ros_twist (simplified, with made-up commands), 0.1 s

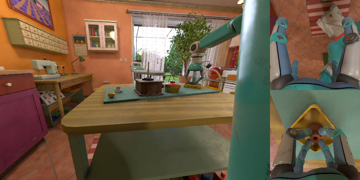R 295 -769 829, 0 -1 -100, 98 21 0, 23, tips 0 -18 123, 19 0 123, 0 18 123, -17 0 123. L 411 84 1206, 0 0 -100, 0 -100 0, 126, tips 0 73 123, 73 0 123, 0 -73 123, -73 0 123. Base. Head -45 14. Camera 145 -66 924, 69 -69 -24, -71 -71 0

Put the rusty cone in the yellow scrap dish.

right_twist: {linear: {x: 0.015, y: 0.026, z: 0.117}, angular: {x: 0.00, y: 0.00, z: 0.00}}
right_gripper: {position: 0.044}
right_thumb: {thumb_x: 0.000, thumb_y: -0.044, thumb_z: 0.000}
right_index: {index_x: 0.048, index_y: 0.000, index_z: 0.000}
right_middle: {middle_x: 0.000, middle_y: 0.052, middle_z: -0.001}
right_ring: {ring_x: -0.057, ring_y: 0.000, ring_z: -0.001}
left_twist: {linear: {x: 0.000, y: 0.000, z: 0.000}, angular: {x: 0.00, y: 0.00, z: 0.00}}
left_gripper: {position: 0.126}
left_thumb: {thumb_x: 0.000, thumb_y: 0.000, thumb_z: 0.000}
left_index: {index_x: 0.000, index_y: 0.000, index_z: 0.000}
left_middle: {middle_x: 0.000, middle_y: 0.000, middle_z: 0.000}
left_ring: {ring_x: 0.000, ring_y: 0.000, ring_z: 0.000}
cmd_vel: {linear: {x: 0.000, y: 0.000}, angular: {z: 0.00}}
head: {pan: 0.00, tilt: 0.00}
